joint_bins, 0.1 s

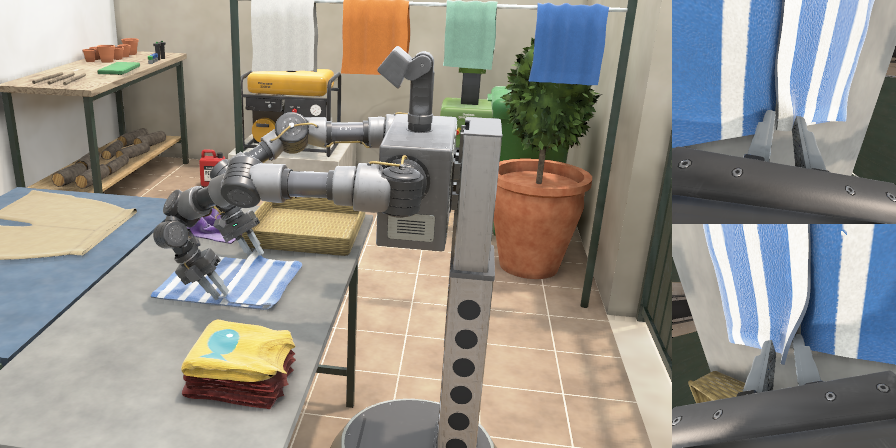R joints 95 -9 -140 51 -58 67 60, 526 -52 32, -55 14 -82, 84 10 -54, 22. L joints 93 3 -146 46 -72 69 33, 546 212 31, -55 -15 -82, -84 9 54, 22. Torso joints 687. Base. Camera -77 1858 923, 17 -91 -37, -98 -19 1

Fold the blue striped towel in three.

131 130 132 131 126 122 129 51 133 135 139 138 131 115 136 51 128 128 128 128
